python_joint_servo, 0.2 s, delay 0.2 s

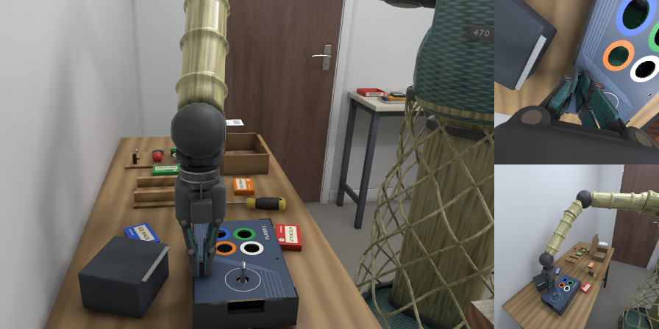R joints 100 30 41 82 -70 -44 -8, 840 -231 80, 5 5 -100, -75 66 0, 9. Torso joints 820. Base. Camera 1232 181 495, -72 -58 -38, -64 77 3
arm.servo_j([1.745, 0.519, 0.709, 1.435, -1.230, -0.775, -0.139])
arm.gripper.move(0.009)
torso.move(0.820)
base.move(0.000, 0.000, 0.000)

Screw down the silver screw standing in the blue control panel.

arm.servo_j([1.809, 0.442, 0.560, 1.436, -1.164, -0.693, 0.695])
